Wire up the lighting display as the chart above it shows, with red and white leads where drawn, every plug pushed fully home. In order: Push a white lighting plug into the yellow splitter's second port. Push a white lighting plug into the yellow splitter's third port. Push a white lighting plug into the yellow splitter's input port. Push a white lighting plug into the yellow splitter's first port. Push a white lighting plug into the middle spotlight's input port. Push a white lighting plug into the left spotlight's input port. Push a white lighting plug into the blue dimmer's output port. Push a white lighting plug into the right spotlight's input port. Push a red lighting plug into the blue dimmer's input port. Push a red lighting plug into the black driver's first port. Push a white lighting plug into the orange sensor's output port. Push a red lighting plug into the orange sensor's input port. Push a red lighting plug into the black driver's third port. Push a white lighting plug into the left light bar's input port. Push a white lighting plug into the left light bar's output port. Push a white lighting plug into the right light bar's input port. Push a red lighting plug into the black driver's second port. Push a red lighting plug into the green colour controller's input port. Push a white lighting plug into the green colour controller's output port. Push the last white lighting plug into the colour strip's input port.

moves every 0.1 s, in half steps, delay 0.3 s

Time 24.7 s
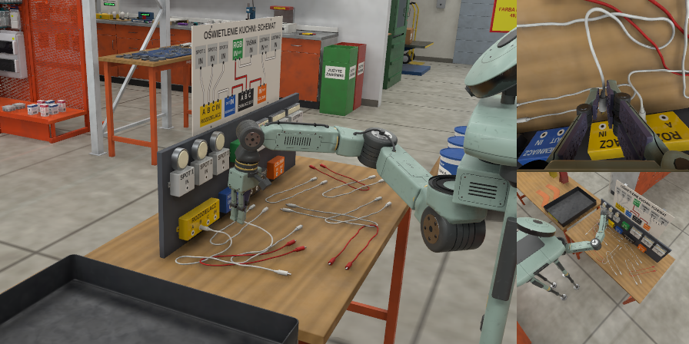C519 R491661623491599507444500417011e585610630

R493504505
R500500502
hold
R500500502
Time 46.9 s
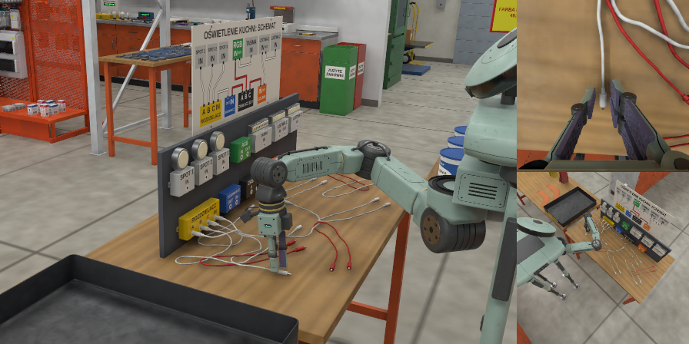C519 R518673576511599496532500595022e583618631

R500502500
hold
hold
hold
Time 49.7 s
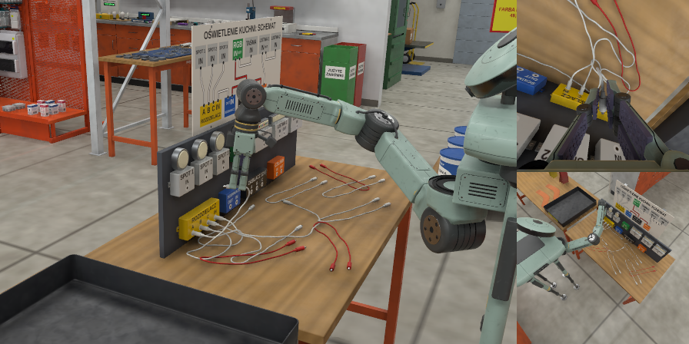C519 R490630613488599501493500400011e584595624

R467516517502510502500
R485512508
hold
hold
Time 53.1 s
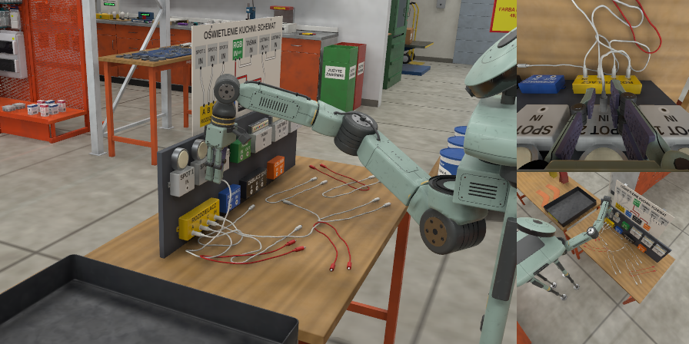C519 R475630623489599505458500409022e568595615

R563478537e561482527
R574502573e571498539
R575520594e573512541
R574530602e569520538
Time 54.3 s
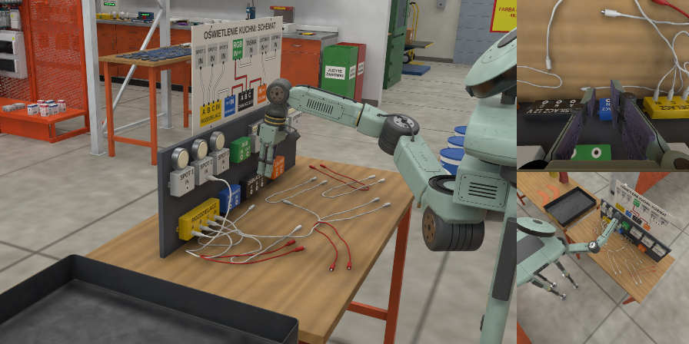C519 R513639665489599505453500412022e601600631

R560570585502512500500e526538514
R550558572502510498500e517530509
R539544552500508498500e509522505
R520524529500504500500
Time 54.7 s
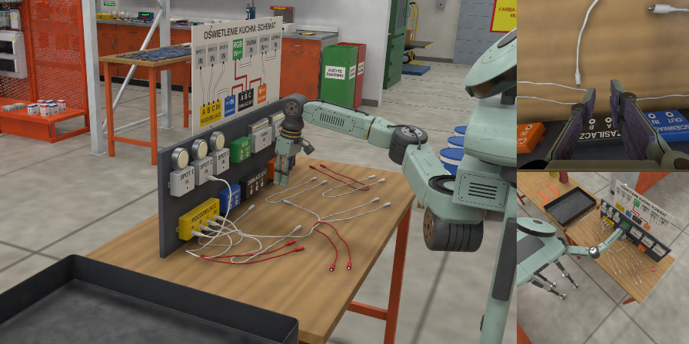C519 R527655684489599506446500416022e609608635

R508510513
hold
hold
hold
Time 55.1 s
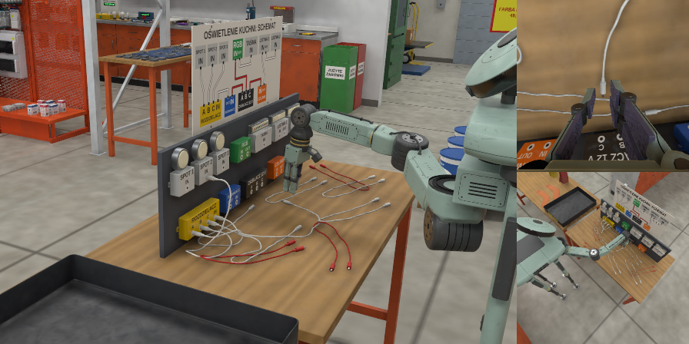C519 R534663694490599506442499419022e612613637

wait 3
R498500498
hold
R500500500
hold
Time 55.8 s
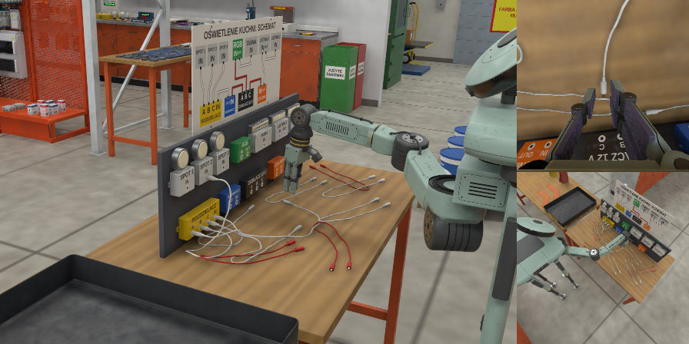C519 R534663694490599507442500419022e612613637

R500506500
R500528498
R502550498
R502556500
R500546500502500500500
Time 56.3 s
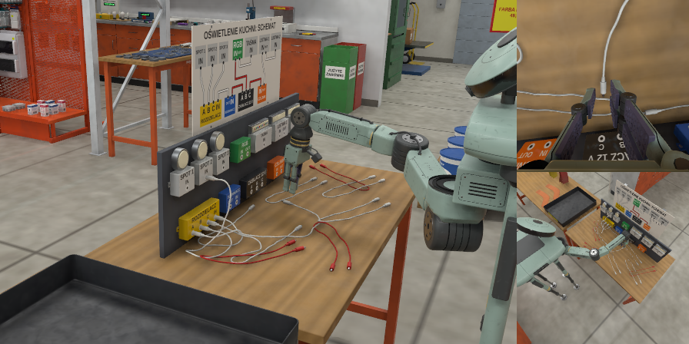C519 R533663694490599507442500419022e612614637

R500530498e508510501
R502516500500500500478e502500500
hold
R500504502500500500500
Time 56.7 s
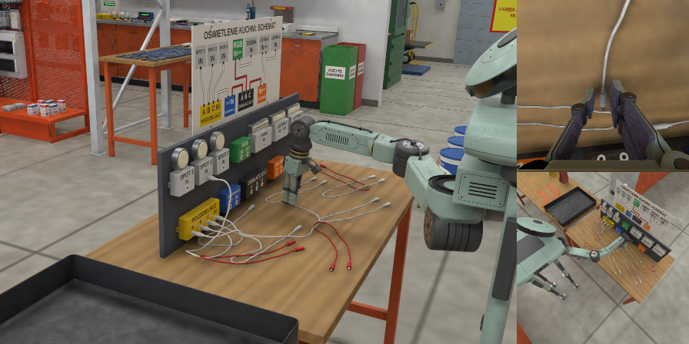C519 R534674694490599507442500419022e614619638

hold
hold
hold
R502498500
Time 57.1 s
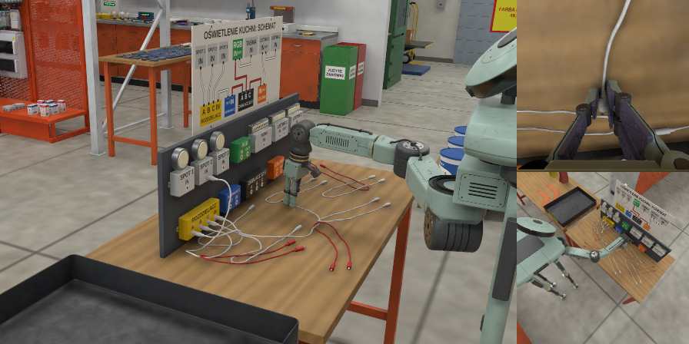C519 R534675693490599507442500419012e614619638

R502476500
R498450498
R484432482500498500500
R469430461500494500500
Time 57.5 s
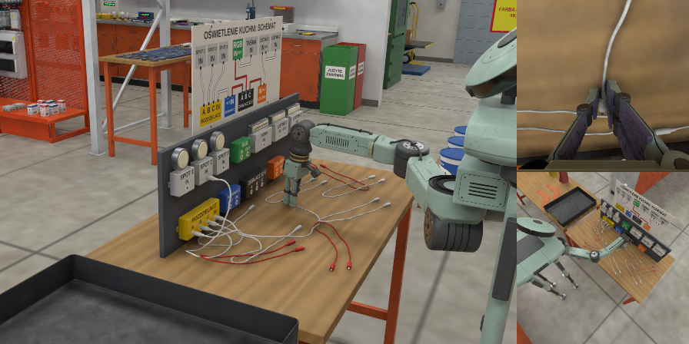C519 R534675694490599507442500419011e614619638

R453444437500492500500e481464493
R439460416500490500500e481468491
R431478407500488500500e473480494
R429492405498488500500e466492495
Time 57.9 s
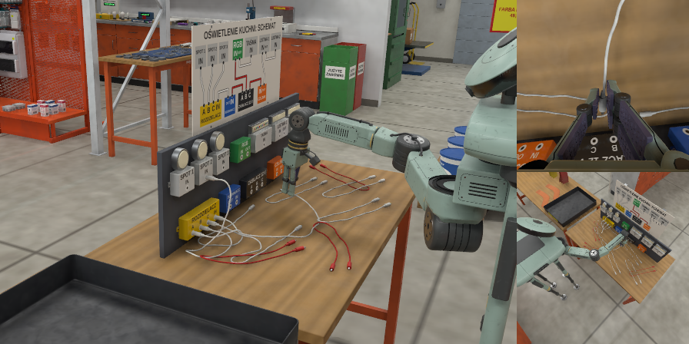C519 R531662690490599507443500418011e612614637

R431508407498488500500e464498495
R429522407498488500500e456506496
R430532425500490500500e452512495
R431536446500492500500e449516493
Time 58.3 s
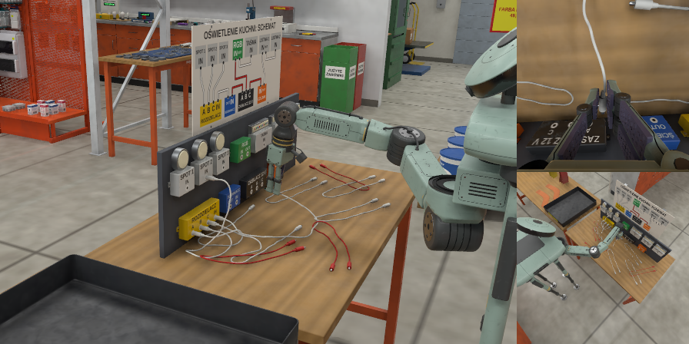C519 R517657670489599507450501413011e607609635

R445532476
R461524502
R481512507500500502500
R493504503
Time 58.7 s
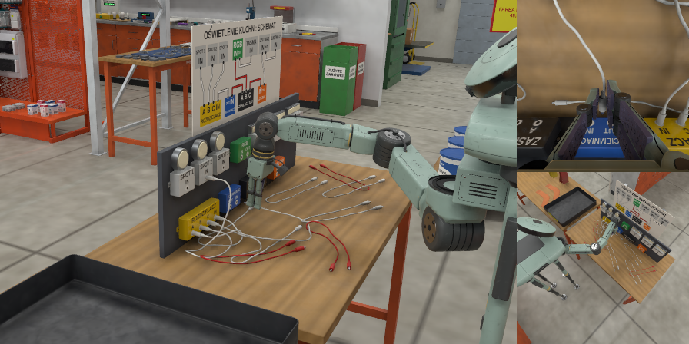C519 R501663654490599506457501410011e596611634

hold
hold
R491498505500498500500
R483496508498496500500
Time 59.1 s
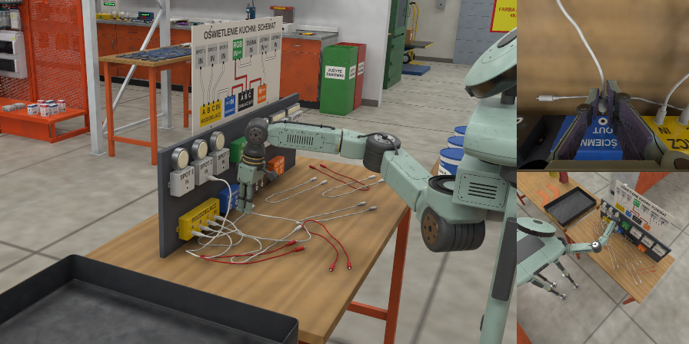C519 R496666654489599506457500410011e591613633

R481496507500496502500
R483498508501498504500
R485500508503500507500
R485500508505500507500
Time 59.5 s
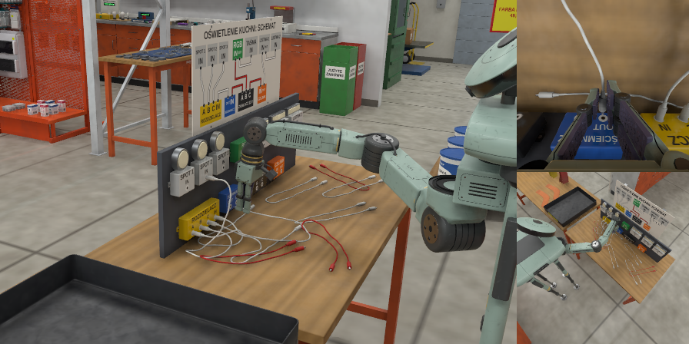C519 R494666655489599505459500409011e589614632

R483500508503500507500
R482500510
R485500508
R489500505
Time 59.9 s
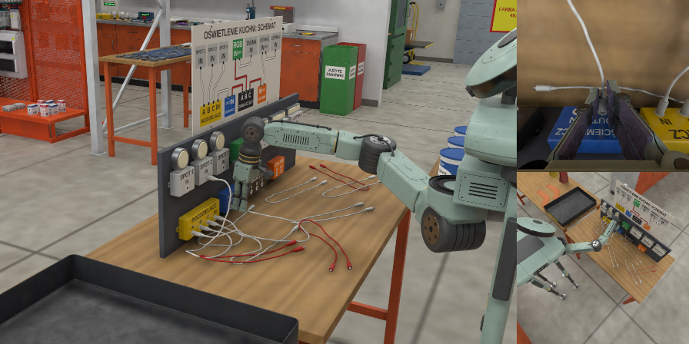C519 R492666656487599506460500409011e588614632

R496500501
R500500500
R502500500
hold
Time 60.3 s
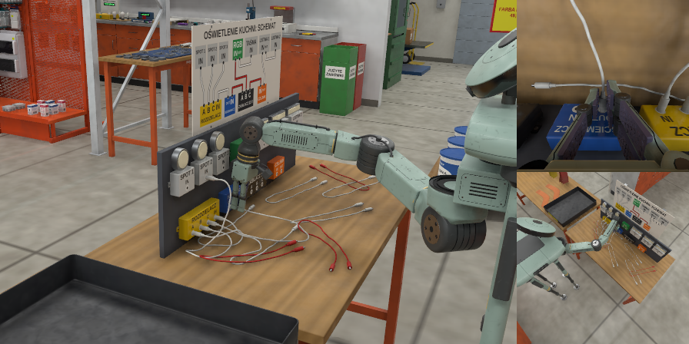C519 R491666657486599505460499409011e586615632

hold
hold
hold
R502498500
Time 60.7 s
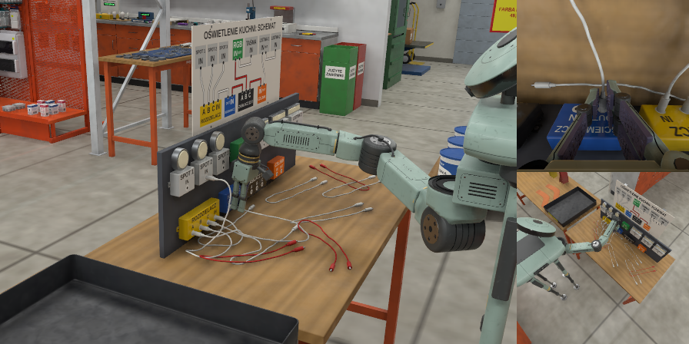C519 R491666657484599506459499409011e588615632

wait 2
R504498499e506488499
R506498499e506492501
R513498496e512496504
R519498493
R522498491
R519498493
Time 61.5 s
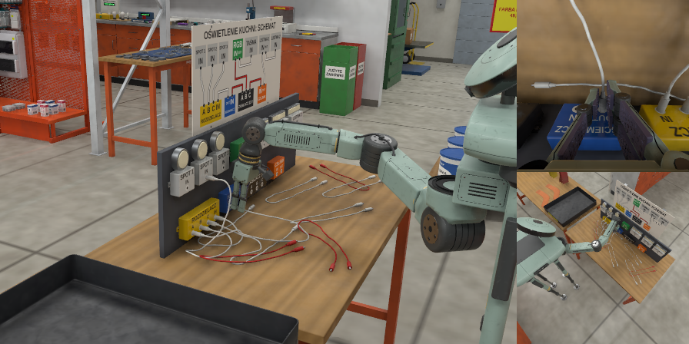C519 R491666657484598507460499409011e589614632

R515500494
R511500494
R507500497
hold
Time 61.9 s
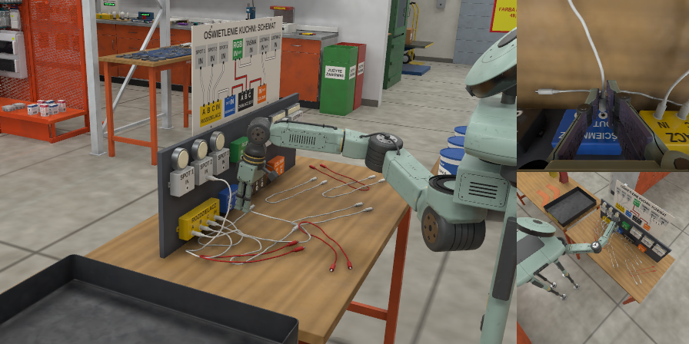C519 R495666655484599507459500409011e593613634

hold
hold
hold
hold
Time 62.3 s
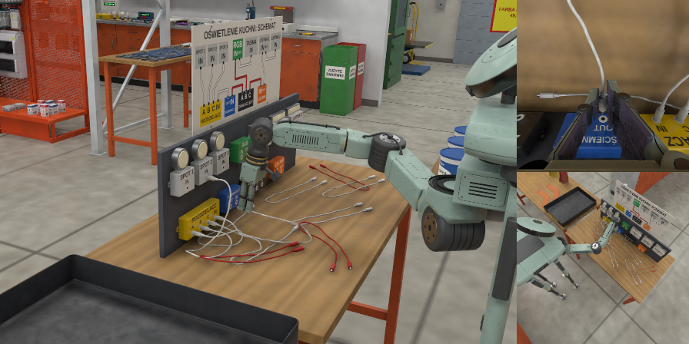C519 R497666654484599506459500409011e595613634

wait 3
R518490515502516500500
R540478534502532500500
R565466556500550500500e544472502
R583464571498564500500e555466500
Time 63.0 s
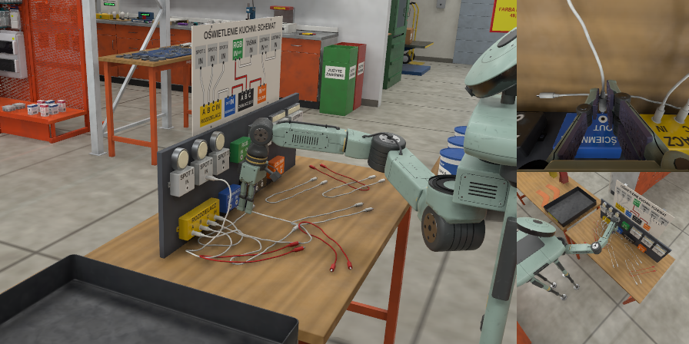C519 R497666655484599507458500409011e595613634

R597478583500572500500e558476502
R599500585500574498500e554490502
R593522582500572498500e546500503
R584536575500566500500e538506503
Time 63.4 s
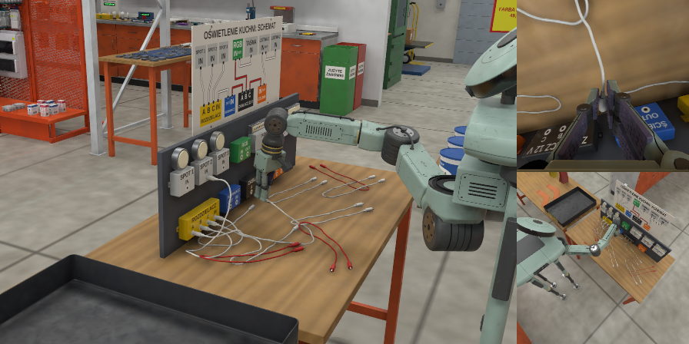C519 R512659668488598513426500433011e604608635

R565534556500548500500e528512504
R539526536500530500500e514512504
R520534517500516498500
R505546505
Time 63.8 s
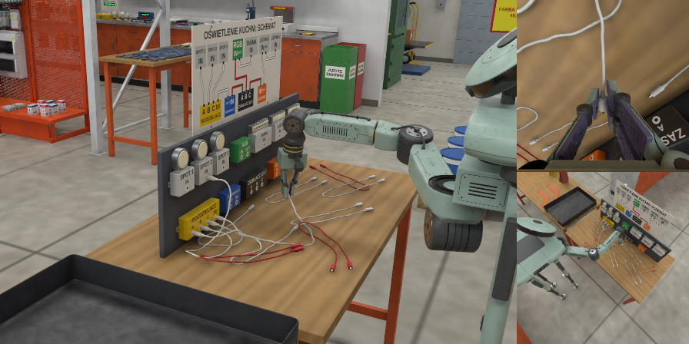C519 R531664685496599516402500478011e614608635

R500542500
R498528500502500500511
R500514500
hold
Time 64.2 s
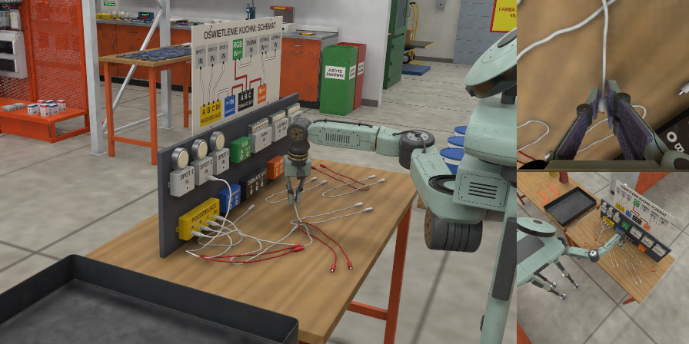C519 R535672688499599517401501488011e616612636

hold
R500496500
R500476500
R500454500498500502500e495476495
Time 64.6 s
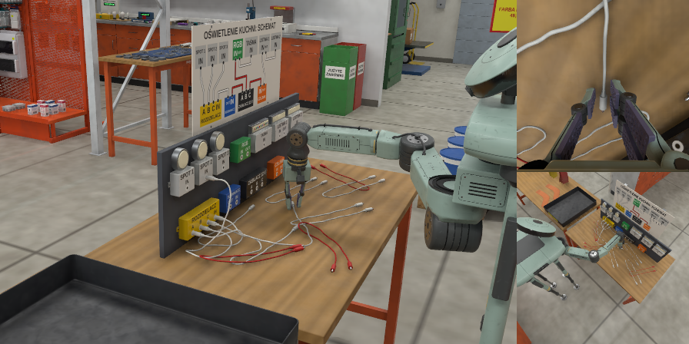C519 R535675688498598517401500489022e617613637

R500446500494502501500
R500452500490502499500
R498472500
R498490502
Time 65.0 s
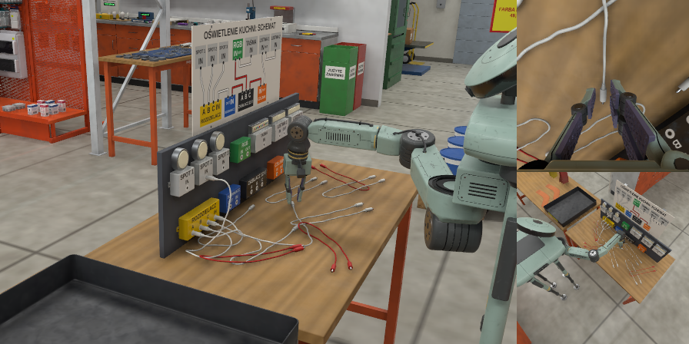C519 R535668688498599516401500489022e617611636

hold
hold
R479492493497512504500
R452484485495522507500
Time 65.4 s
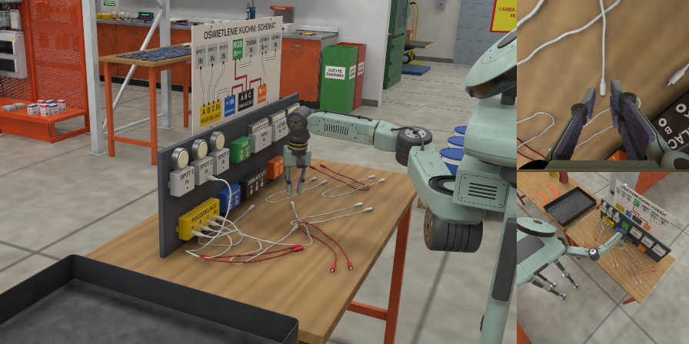C519 R535663688499599512401500489022e614609636

R423484477494534513500
R403490472493542517500e436500493
R395502469493546519500e437504491
R403514470495542518500e447512492
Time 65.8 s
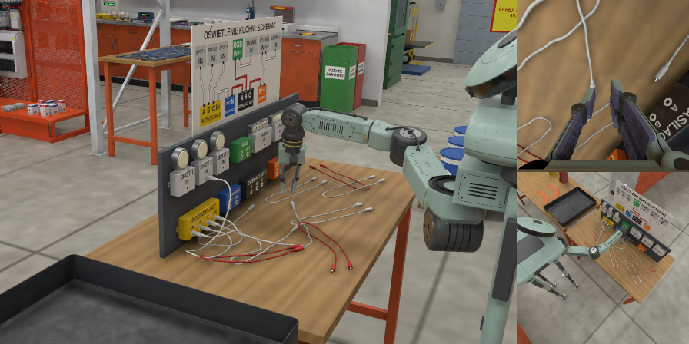C519 R528661686496599510400496501022e610609635

R426522477498532514500e464514495
R452518485499522510500
R477510493499512506500
hold
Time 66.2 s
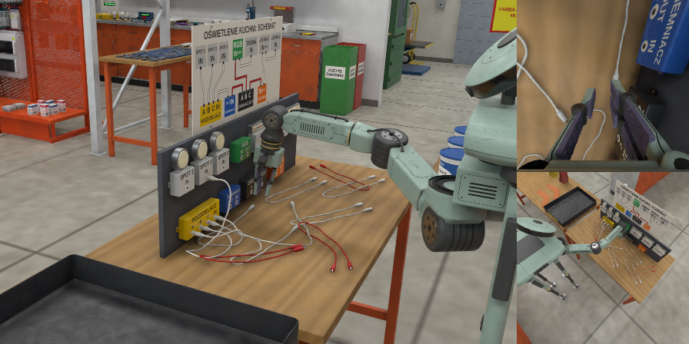C519 R507662680486599508407484532022e596610634

hold
hold
R494524499502498502496
R486546500502500502500
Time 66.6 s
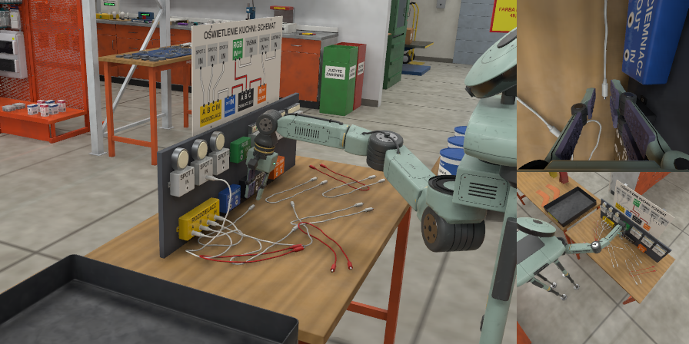C519 R502664678484598509410482540022e593612633

R486548502
R490538501
R494524499
R498514500
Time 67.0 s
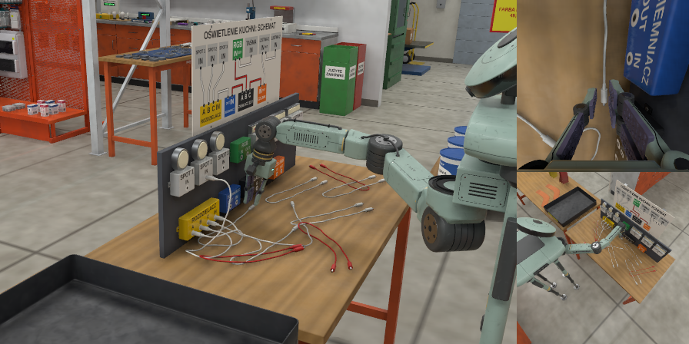C519 R500670678483598510410481540018e593615634

R504506499501502496500
R513502494501506490500
R518500488500510484500
R522502487501510480500e481484491
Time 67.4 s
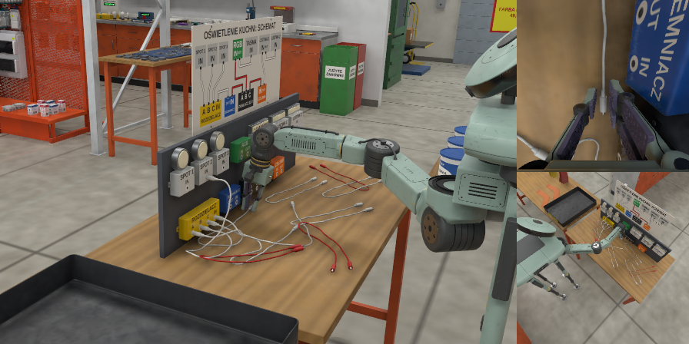C519 R499675678483598510410481540018e592618634

R522502487501510480500e479484491
R520502489501510482500e479488491
R515500492500506486500
R509498495499504492500
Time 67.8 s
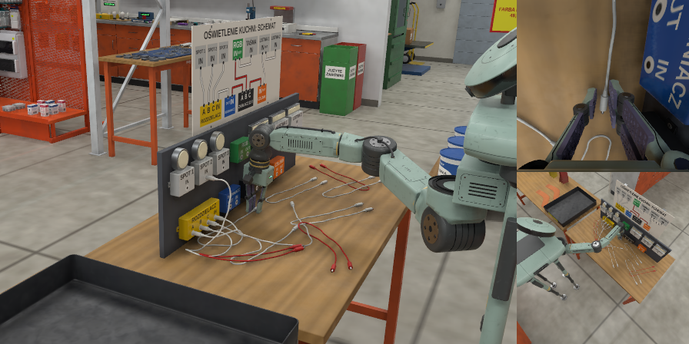C519 R504675676496599511411491546018e589616633

R505500497499502496500
hold
R500502500
hold
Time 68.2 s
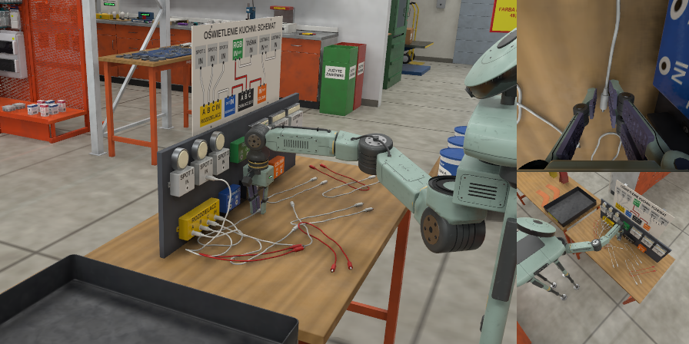C519 R506675674505599511413499550018e586614631

hold
hold
R500500500500500500482
hold
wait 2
